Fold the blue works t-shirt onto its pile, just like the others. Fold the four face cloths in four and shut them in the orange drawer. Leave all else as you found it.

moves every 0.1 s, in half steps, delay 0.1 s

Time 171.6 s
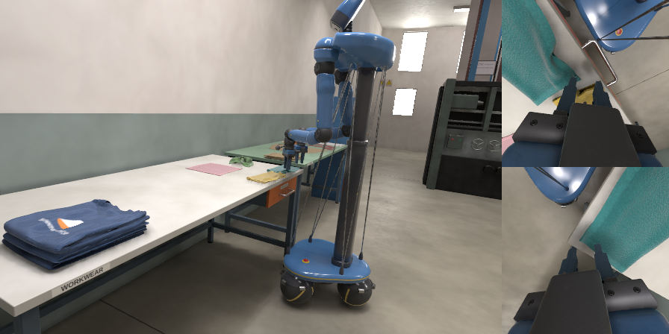C512 R600605821499600501404500472033e673537789 L570605761499600500528500404031e608538691

R498456499 L497456505
R496468499 L499468504
R496482499 L499482502
hold
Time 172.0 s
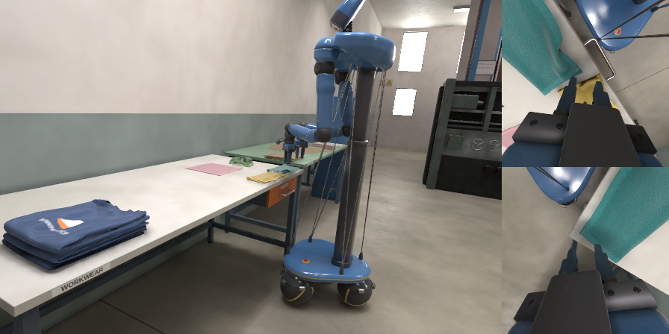C512 R599596821500600501404500472033e673537789 L570596761499600500528500404031e608538691

hold
hold
hold
R497500503500504500500 L499500502500496500500
R491502505500506500518 L495500505500494500512
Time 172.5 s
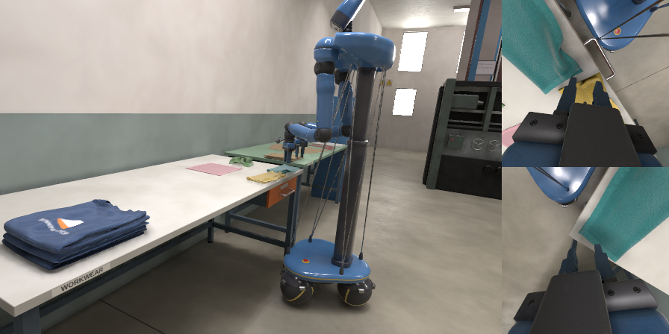C512 R599595821500600501404500472033e673537789 L570595761499600500528500404031e608538691

R483504507501512502500 L489500511500490500500
R474502511501518502500 L484500517500486500500
R465502516501524504500 L477498523502480501500
R457504518501530504500 L472498526502474501500
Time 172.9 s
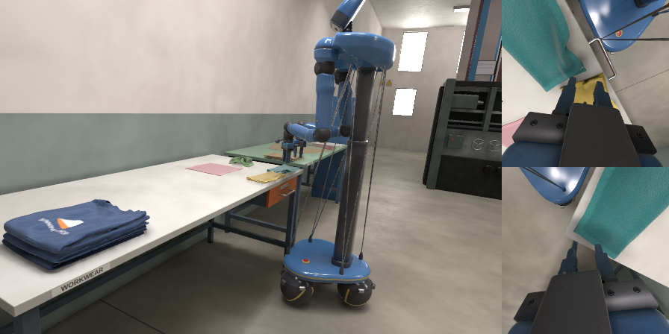C512 R595596823499600501402499480041e670537791 L567595764499600500535500406041e607539694

R451504520502534506500 L469498529503472503500
R448502521502536506500 L467498530503470503500
R448502521502536506500 L466496528502468501500
R448500521502536506500 L464494528502468501500
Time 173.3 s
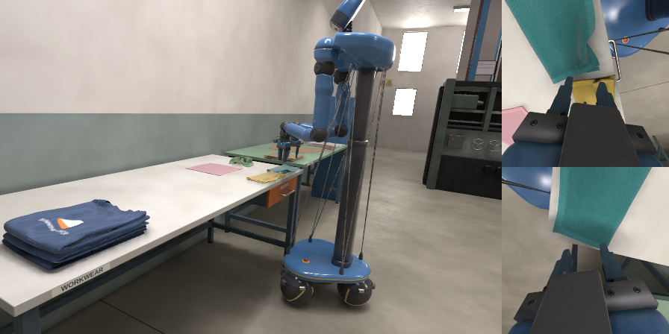C512 R585597827496600503400495505051e661539794 L561595770497600502554503416043e603539700

R448498521502536506500 L464494528503470503500
R446496521500536508500 L465492530505470503500
R448496521500536508500 L464492528504470501500
R448494521500536506500 L464492527502470501500
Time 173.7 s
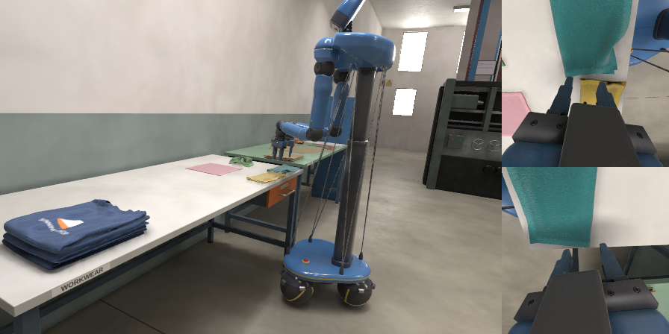C512 R573597832492600505406491533051e652539798 L553594777495600504572506431043e599539707

R448492521500536506500 L464490527503468503500
R446490521498536509500 L464488527505468503500
R447490519498536509500 L461488525504470501500
R447488519498536509500 L461488525504470501500
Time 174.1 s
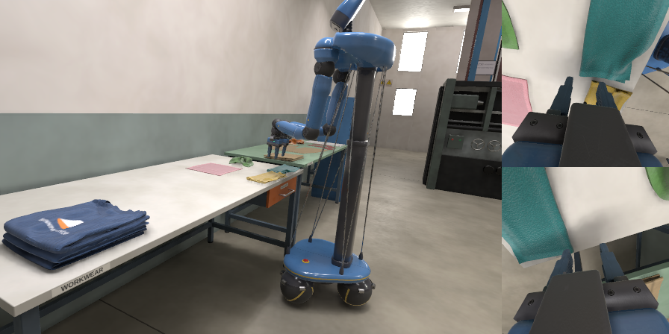C512 R562595837488599507419486557051e643539802 L545592783493600505587508451043e594538714

R447486519498536509500 L461488525505470503500
R447486519498536509500 L461486523505470503500
R449484518496536509500 L461484523504470501500
R449482518496534507500 L460484521504470501500
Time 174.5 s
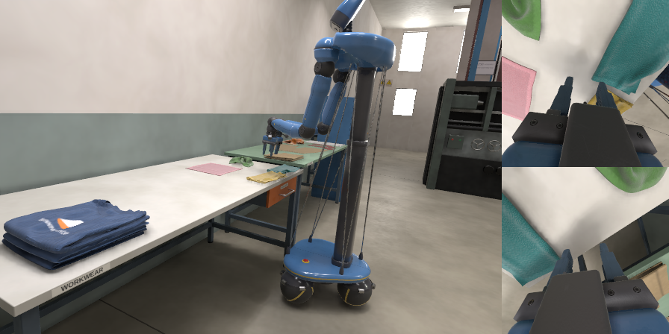C512 R550593841484598510439483578051e633537806 L536589788491599506596511473043e589537720

R449482518496534507500 L460482521504470501500
R447480519496536509500 L460482521504470501500
R448478516497536511500 L460482519504468501500
R450476516494534510500 L459482517505468503500
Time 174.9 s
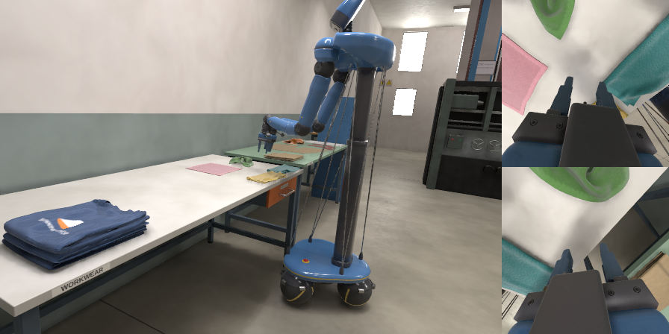C512 R538589845481598511464482592051e624534809 L527586793489599507599511496043e583534726

R450476516494534510500 L459480517505470503500
R450476516494536510500 L459478517506470500500
R450474516494536510500 L459476517506470500500
R450472516494534510500 L459476515506470500500
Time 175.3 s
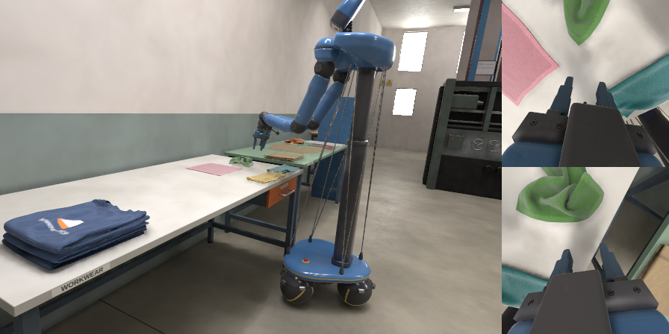C512 R527584849477596513491485598051e615530812 L518581797486599508597512520043e578531732

R452470513492534510500 L459476515507470502500
R454470513492534510500 L461476515507470502500
R456470514494532510500 L462476513504472501500
R460472513494530510500 L465478510504474501500
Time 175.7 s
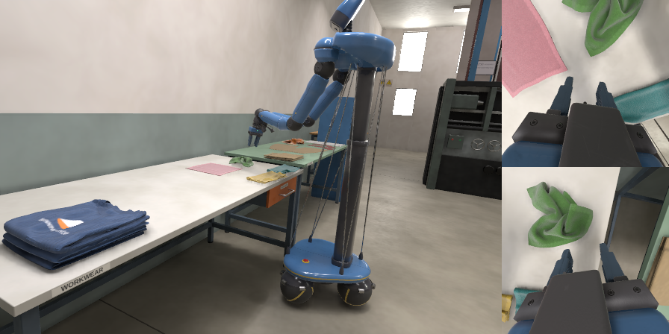C512 R517578852474595515518490598051e607525815 L509576801483598509590511542043e572528736

R467476509494524510500 L471482508504478501500
R475480507496520507500 L477484506504482501500
R483486505497514505500 L485488504502488499500
R490490503499508502500 L492494502502494499500
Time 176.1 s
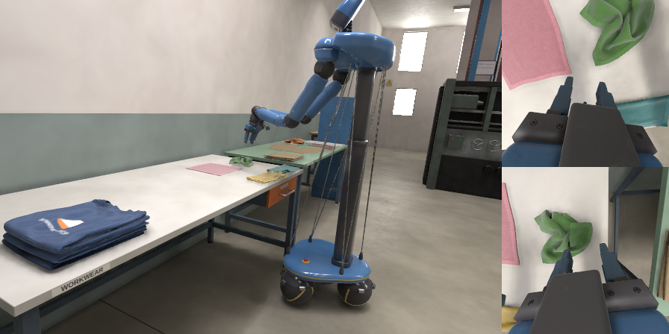C512 R509573854470594516537496593051e601521817 L502572803482598509581510558043e568524739

L496496501
R500498500
hold
hold
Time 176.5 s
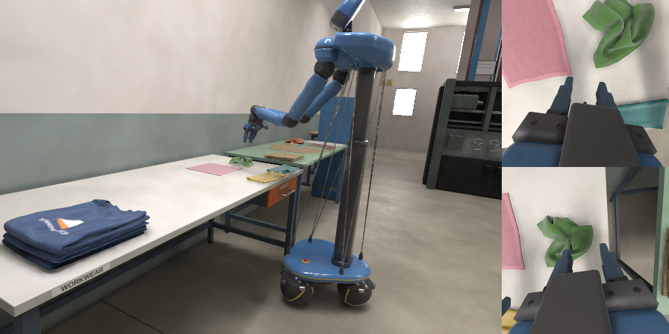C512 R508571855470594517541497591051e600520817 L501571803482598510580509560043e567524740

R500504500 L500502500
R500514500e500514500 L500514500e502514499
R500528500e500532500 L502530499e500532500
R500542500e500542500 L502544499e502542499
R500552500e500542500 L500552500e502542499
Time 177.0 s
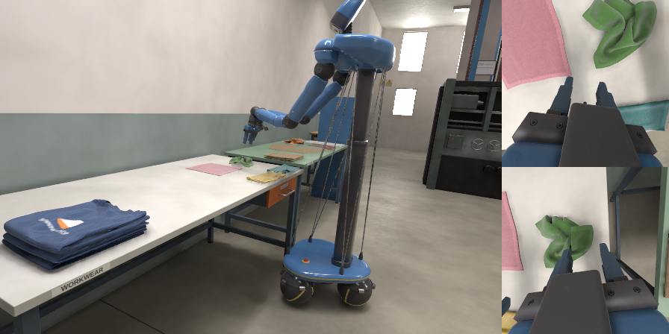C512 R508575855470594517541497591051e600523817 L501575803482598510580509560043e567527740

R500548500e500540500 L500546500e500540500
R502542499e500540500 L500542500e500540500
R500536500e500540500 L500536500e500540500
R502538499e500542500 L500538500e500542500
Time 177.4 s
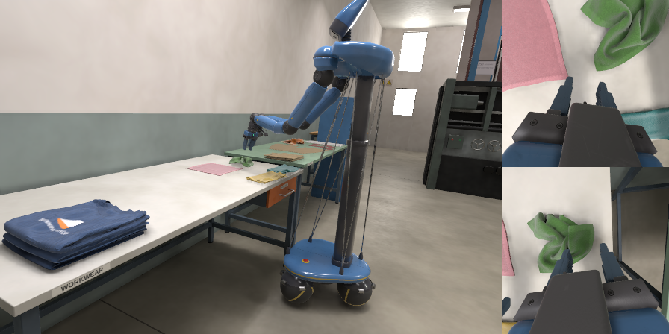C512 R508586855470594517541497591051e600532817 L501586803482598510580509560043e567536740

R500540500e500542500 L500540500e500542500
R500542500e500542500 L500542500e500542500
R500536500e500542500 L500536500e500542500
R500522500e500536500 L500522500e500536500
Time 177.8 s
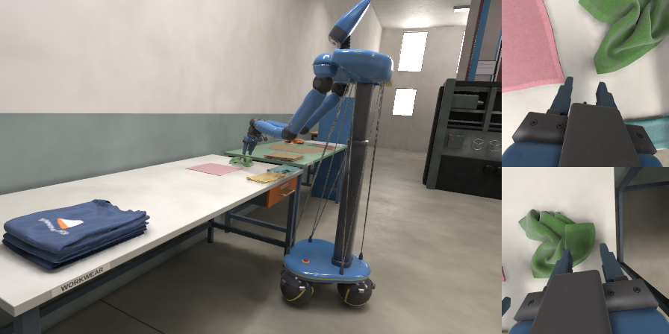C512 R508595855470594517541497591051e600541817 L501595803482598510580509560043e567545740

R502508499
hold
hold
L501502498
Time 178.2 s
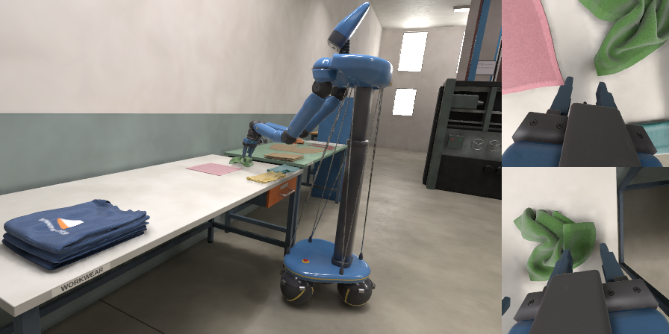C512 R508597855470594517541497591051e600546817 L501597803482598510580509560043e567550740

hold
L500500500500498500500
R498498501 L501500502500494500500
R498496501500500500494 L501500504501488498494
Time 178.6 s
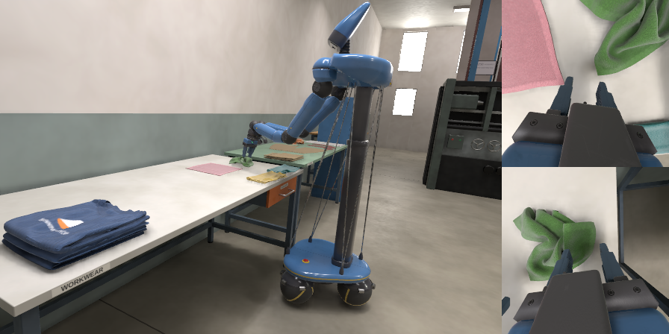C512 R508598855470594517541497591051e600546817 L501598803482598510579509560043e567550740

R497494503 L502498506503480495500
R495494504 L502498508502474493500
R493492504501500502500 L503498510502470491500
R491492505 L503498512502468491500
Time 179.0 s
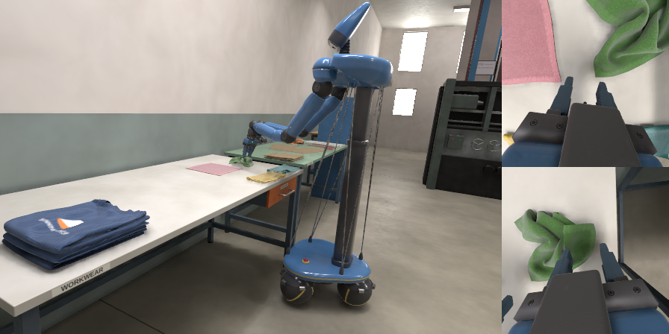C512 R507597855470594517541497591051e599545818 L501598804483598509570506571041e566548741

R491490505 L503496512502466493500
R493490504 L503496510502466493500
R495492505 L503496510502466493500
R495492505501500502500 L503496510502466493500
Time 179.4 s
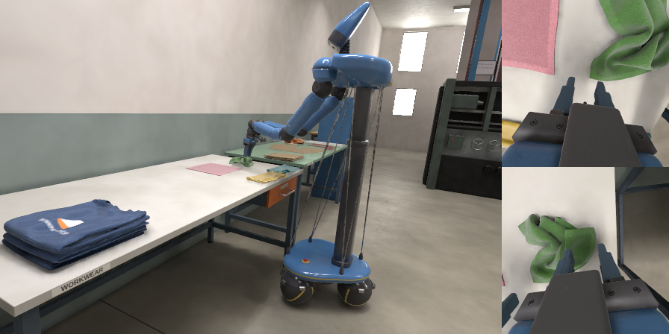C512 R505595857469594517541497591045e598544818 L502597807488599506550501587037e563546745

R493490504 L503496510502466493500
R493490504 L505494509500466494500
R493492504 L504496507500468492500
R493492504 L503494510500468494500
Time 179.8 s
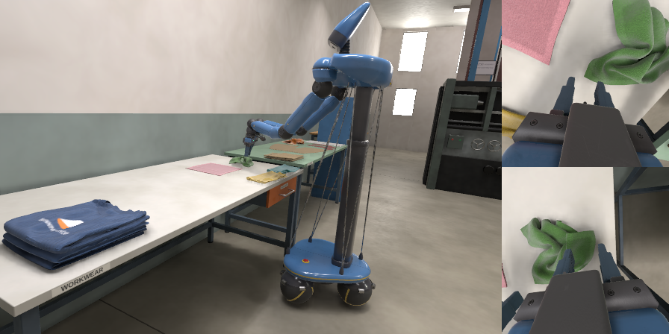C512 R504593858469593517541497591045e597543819 L503596809491600504526498597037e562543747

R493492504501498502500 L505494509500466494500
R495490504 L505494509498466494500
R495490505 L504492507498466494500
R493490506 L504492507498466494500
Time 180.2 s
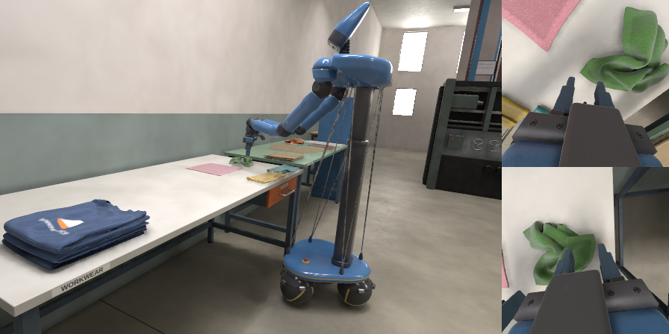C512 R502591859468593517540497592045e596542820 L503595811495600502500498600037e559540750

R493492504 L504494507498468494500
R494492502501500502500 L504496505499474496500
R498496501 L503496503499482498500
R500496500 L503496503499488498500
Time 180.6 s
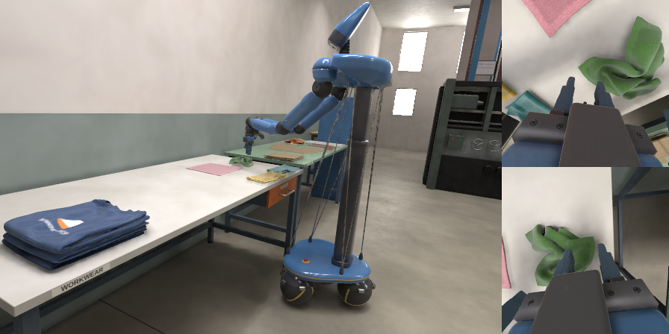C512 R500589860467593517540497592045e594540821 L504594812499600500477499597037e558537752

hold
L500498500
R500500500
hold
R500502500 L500502500
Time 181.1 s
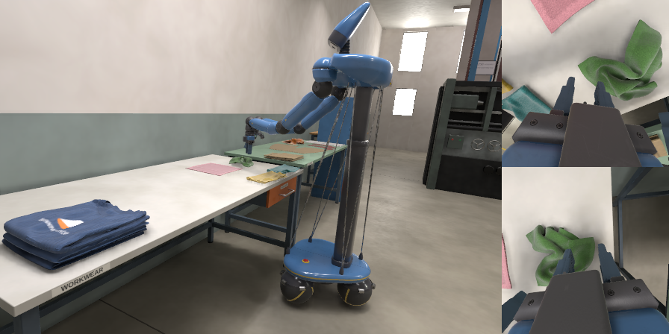C512 R500589860467593517540497592045e594540821 L504593813500600500471500596037e558536753

R500512500e500514500 L500512500e500512500
R500528500e500530500 L500528500e500532500
R502544499e500542500 L499544498e500542500
R500548500e500542500 L500548500e500542500
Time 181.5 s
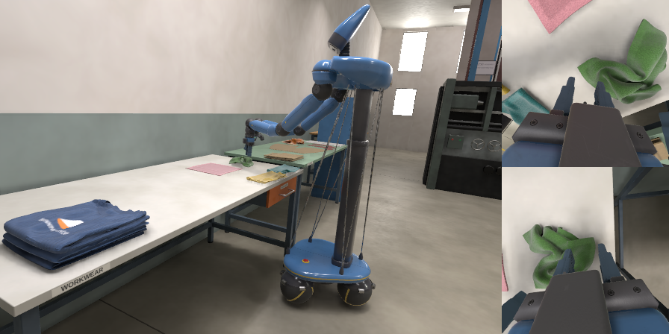C512 R500594860467593517540497592045e594543821 L505598813500600500471500596037e557539753

R500546500e500540500 L500546500e500540500
R500534500e500540500 L502536499e500540500
R500518500e500530500 L502518499e500530500
hold
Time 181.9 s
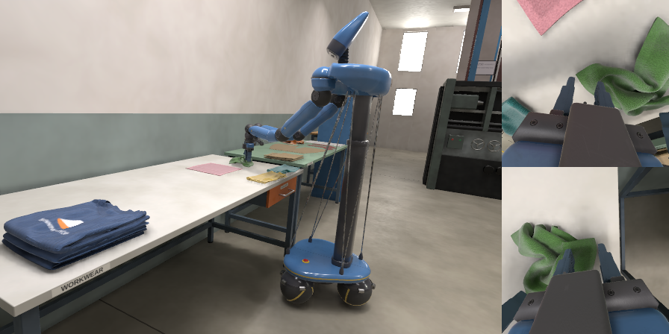C512 R500603860467593517540497592045e594552821 L504607813500600500471500596037e558548753

L500498500
hold
hold
R500502500499502498500 L500502500500500500503
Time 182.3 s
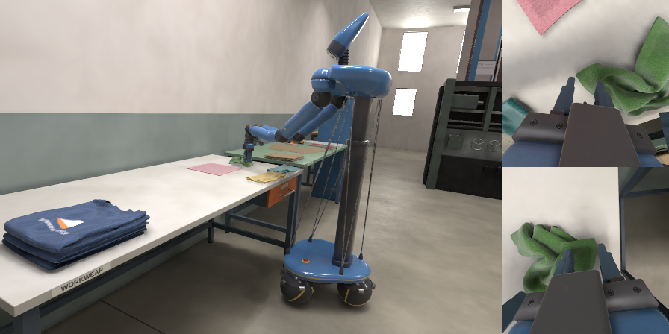C512 R500603860467593517540497592045e594554821 L504607813500600500472500596037e558550753

R497510503494506493500 L498506507
R491516507491508488500 L497510513500500500504
R490518509490510486500 L496512516
R491520507490510486500 L495514514
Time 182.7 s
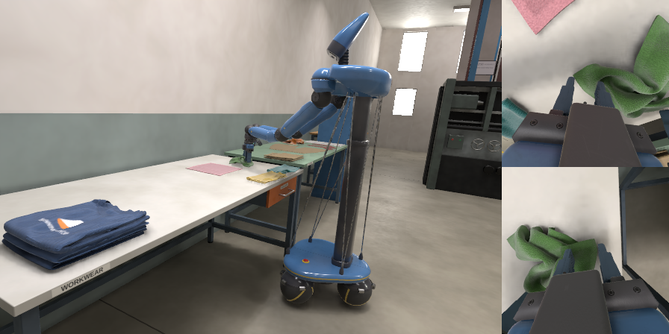C512 R499605861473595514544499590045e590549823 L504609814500600500471500596042e557548754

R495522504493508491500 L498518509
R499524502 L501520502
R500526500 L502520499
R500526500499500498500 L502520499
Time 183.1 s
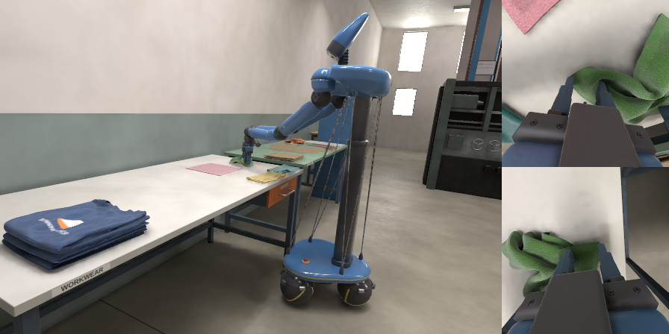C512 R498611862479597512548500588044e584540826 L503613816500600500471500596041e556546756

R498528501 L500520500
R498528501 L500520500
R502524499 L498514501
R504522501499500498500
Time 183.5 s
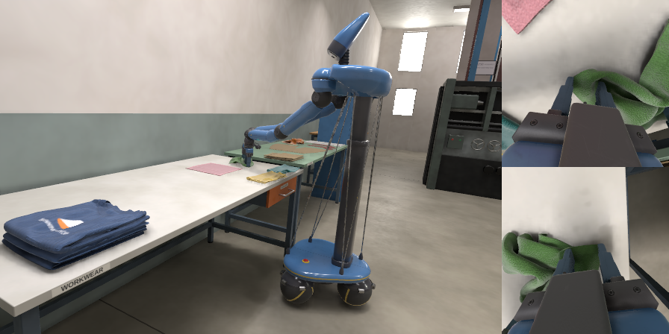C512 R497614862479597511548501588044e580534827 L504617816500600500471500596041e555545757

R504522501501500498503
R504522501501500498494 L498506501499500498492
hold
hold
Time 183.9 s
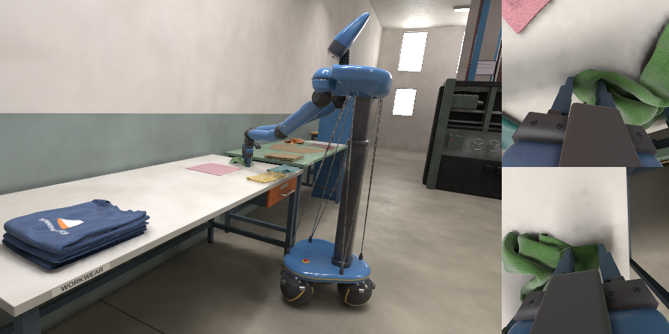C512 R497614862479597509548502588045e580533828 L504617816500600500471500596042e555545757

hold
hold
hold
R505520503503500497490 L498506501498500501493
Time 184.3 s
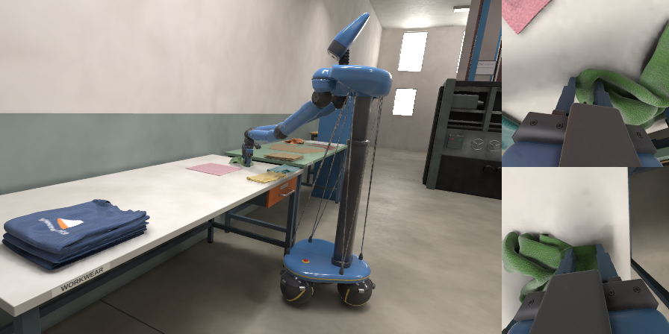C512 R497614862479597509548502588039e580533828 L504617816500600501471500596034e555545757

R504520501503500497490 L497506503
R503516497503500497493 L496506507500500500493
R503516497 L496506507
R501516496501500498490 L498506507499500498493
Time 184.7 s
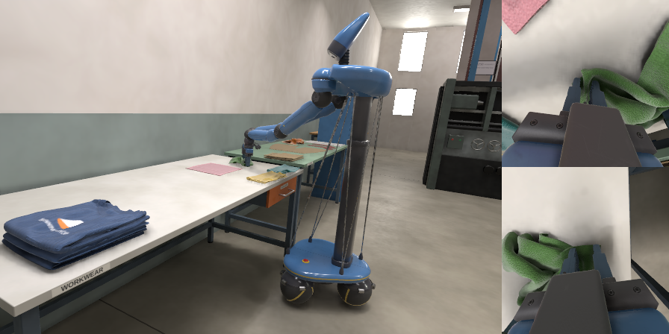C512 R497615861479597510548501588027e579533828 L503617817499600500471499596020e555544757

R501516496501500498492 L498506507
R503514495501500498491 L498506507500500500495
R503514495 L496506509
R503514495501500498495
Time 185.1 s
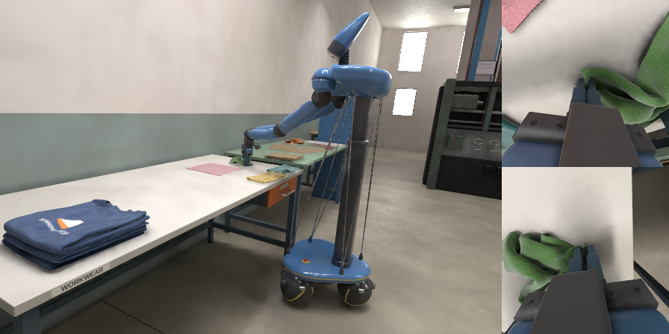C512 R496615860479597510548501588011e579532827 L503617818500600500471500596007e554542759

R500514494501500498495 L498506507
R500514494 L498506507
L498506507
R500514494
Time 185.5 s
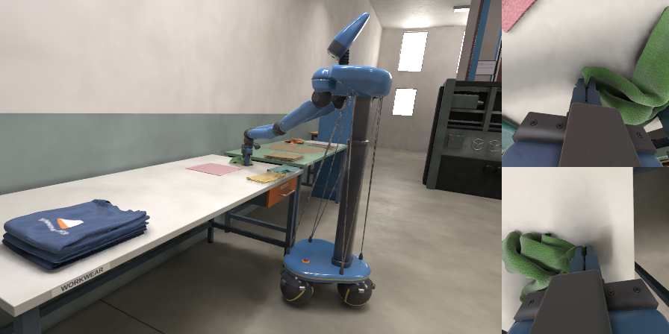C512 R496615860480597511548500588007e578530827 L503617819500600500472500596007e553539760

L499506502
R503514495
hold
hold
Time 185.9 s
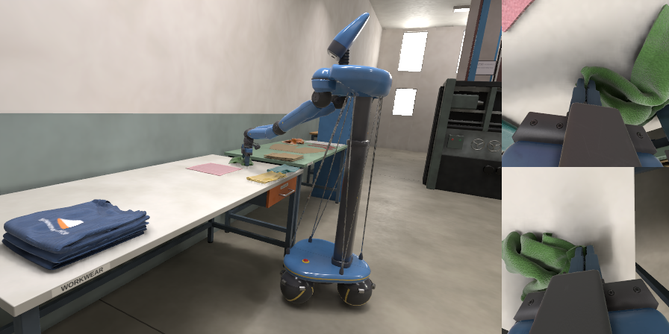C512 R496615860480597511548500588007e577530827 L503617820500600500472499596007e553538761

hold
R503508497e501500498 L498500501e499490502
R503498497e501490498 L498488501e499478502
R503484497e501474498 L498474501e499468502
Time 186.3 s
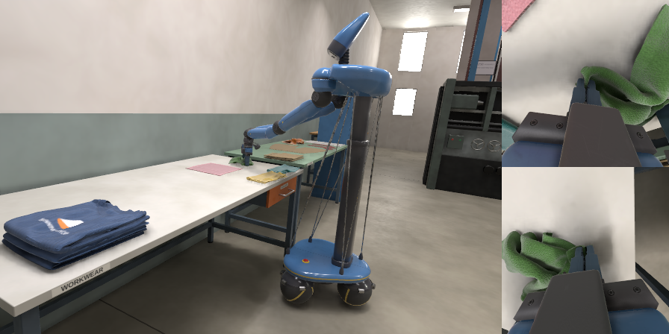C512 R496615859480597511548500588007e578530827 L503616820500600500472500596007e553538761

R501466498e501464498 L500462500e500460500
R501450498e507470496 L504450499e502460499
R503442497e511478495 L503442497e503464497
R504446499e508470498 L501446498e501460498
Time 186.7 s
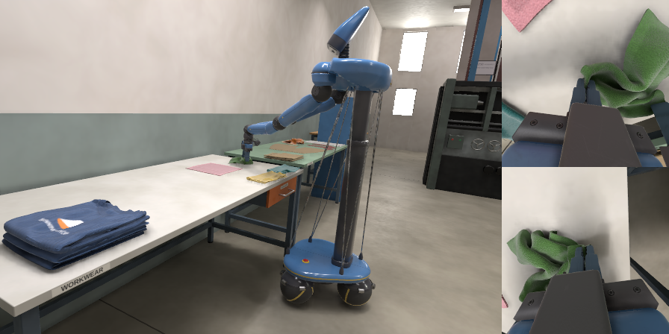C512 R496607859480597511548500588007e578524826 L502607820500600500471500596007e553530761

R500454500e500456500 L500456500e499454502
R498460501e498454501 L500460500e499454502
R498458501e500458500 L500458500e501456502
R502458499e500458500 L502458499e500456500
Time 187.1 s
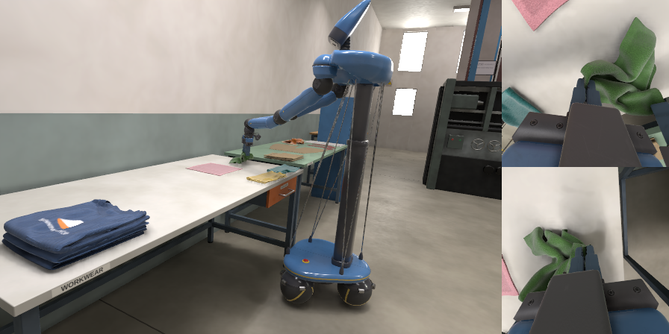C512 R496596859480597511548500588007e579516826 L502597820500600500471500596007e553521760

R502454499e500458500 L502454499e500456500
R502454499e500458500 L502456499e500456500
R502456499e500460500 L501456498e500456500
R500458500e500456500 L499456498e498454501
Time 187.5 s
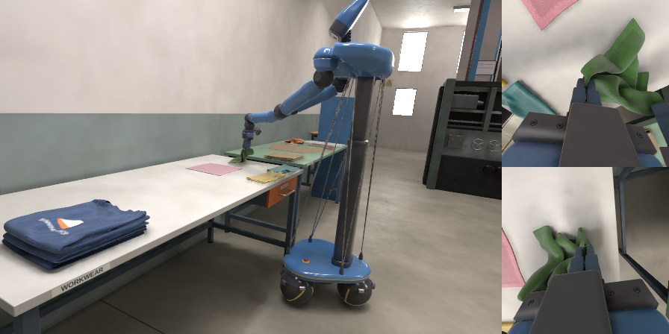C512 R496586859480597511548500588007e579506826 L503587820500600500472500596007e553511760

R500458500e498454501 L500458500e499454502
R500456500e498456501 L500456500e499454502
R500456500e500456500 L502456499e501456502
R502462499e494450502 L502462499e499452502
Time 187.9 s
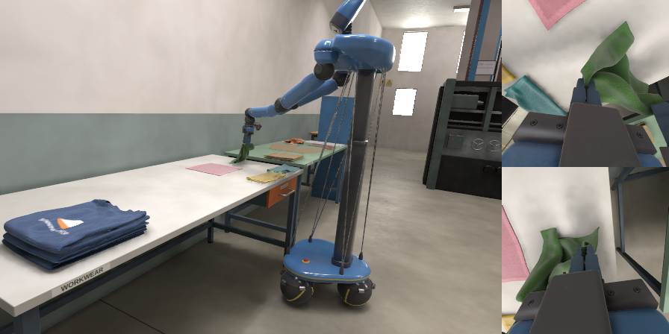C512 R496577859480597511548500588007e579497826 L502578820500600500472500596007e553502760

R502472499e489440505 L502474499e495452505
R500484500e490460503 L500484500500500500500e497470505
hold
hold
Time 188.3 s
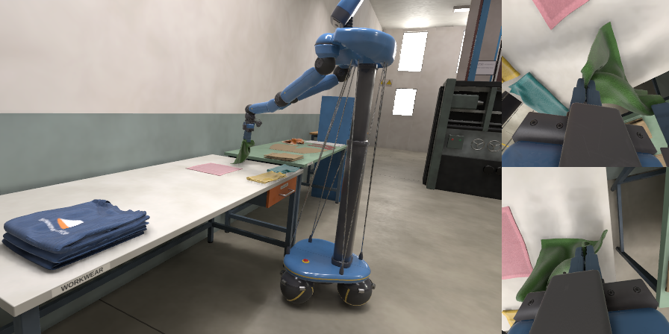C512 R496572859480597511548500588007e578486826 L503573820500600500472500596007e552492761

hold
hold
hold
hold
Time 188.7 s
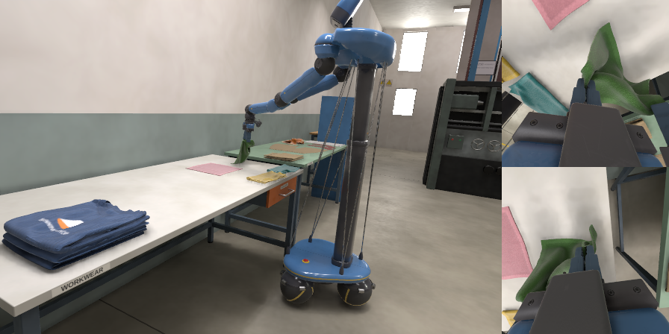C512 R496572859480597511548500588007e578486826 L502573820500600500471500596007e552493761

hold
hold
hold
hold
